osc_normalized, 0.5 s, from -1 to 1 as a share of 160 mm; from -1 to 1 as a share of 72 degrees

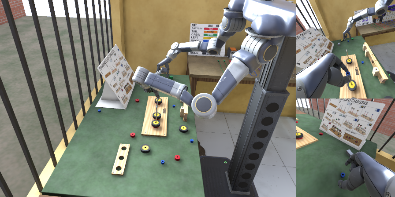R 454 -447 37, -7 42 -91, 96 26 5, 35, tips 15 12 124, 15 81 126, 6 43 74, -10 40 66, -21 39 59. L 468 48 169, -39 -16 -91, -26 96 -6, 5, tips 16 -31 125, 16 -58 126, 7 -44 68, -10 -41 61, -21 -40 55. Base. Camera 424 1051 776, 8 -84 -53, -99 -10 1

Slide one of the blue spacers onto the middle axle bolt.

[0.000, 0.000, 0.000, 0.000, 0.000, 0.000, 0.47, 0.003, 0.046, 0.000, 0.003, -0.041, 0.000, 0.000, -0.001, 0.006, 0.000, 0.007, 0.000, 0.000, 0.000, 0.010, 0.008, -0.005, -0.201, 0.000, 0.000, 0.000, 1.00, 0.000, 0.000, 0.000, 0.000, 0.000, 0.000, 0.000, 0.000, 0.000, 0.000, 0.000, 0.000, 0.000, 0.000, 0.000, 0.000, 0.000, 0.000]
